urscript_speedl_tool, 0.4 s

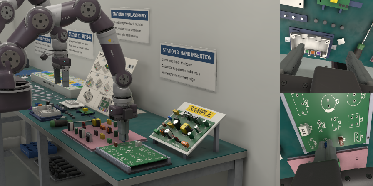R -66 514 1654, 0 100 0, -86 0 -51, 5. L -374 401 2162, 0 100 0, 51 0 -86, 94. Base. Camera 555, 0 21 98, 100 1 0

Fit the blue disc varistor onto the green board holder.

speedl(in_tool([0.000, -0.001, 0.013, 0.00, 0.00, 0.00]), a=5) # right
rq_move(255) # right
speedl(in_tool([0.000, 0.000, 0.000, 0.00, 0.00, 0.00]), a=5) # left
rq_move(0) # left
set_base([0.000, 0.000, 0.000])
